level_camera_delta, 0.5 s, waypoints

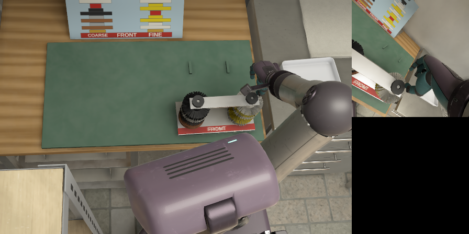R 343 1190 621, 3 100 2, -18 -1 98, 25, tips 11 21 121, 15 78 125, 6 44 75, -10 40 66, -22 40 59. Base. Camera 1411, 7 92 39, 100 -8 0

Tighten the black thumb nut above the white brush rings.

R493503489499501500506t503494503i500500500m500499499r500500500l500500499 B500500500
